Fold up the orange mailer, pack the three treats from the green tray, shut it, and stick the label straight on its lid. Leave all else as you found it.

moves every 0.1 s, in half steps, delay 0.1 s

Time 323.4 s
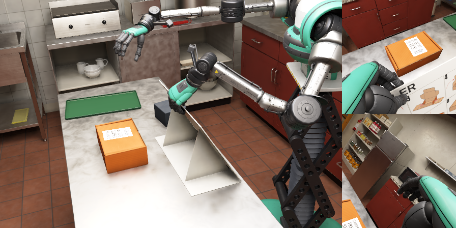C528 R452619603468586460450448430078t515500624i521593625m504593625r487594622l473593608e560591647 L501649548508587549596479520000t518458623i525443626m503448625r487451621l472449609e593639500

Rl500507496 Lt501503500i502499499m500499499r500499500l500497500
Rr500506500l499506497 Lt500502500i502499500m500498500r500498500l500497500
Lt498506500i500495500m500493500r500492500l500494500
Lt496512500i498490500m500488501r500487501l501489500
Lt496516500i494486500m500483501r500484501l500484500
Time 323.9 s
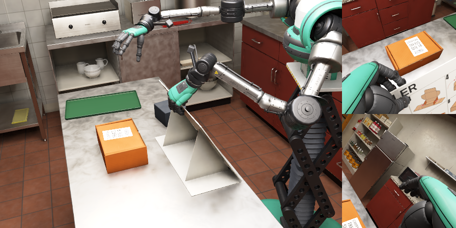C528 R452619603468586460450449430096t515488623i521606624m504606625r487606622l472603603e560591647 L501649547508587549596479520005t520464624i529442626m504446624r488449620l472445609e593639500

Lt497512500m500486501r499483501l499485500
Lt498506500i497494500l500488500
Li497498500
hold
Lr500499500
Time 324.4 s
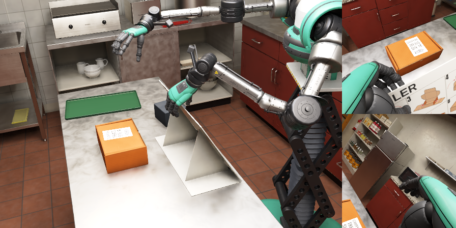C528 R452619603468586460450449430096t515488623i521605624m504606625r487607622l472605602e560591647 L501649547508587549596479520036t516479624i523428625m504428625r487428622l472425609e593639500

L500496500t499502500i499498500m500497500r500497500l500498500
L492478497t499505500i500495500m500494500r500494500l500495500
L484458494t500503500i500497500m500497500r500497500l500498500
L480444494t500507500i500493500m500494500r500494500l500494500
L481436495t500510500i500491500m500491500r500491500l501493500
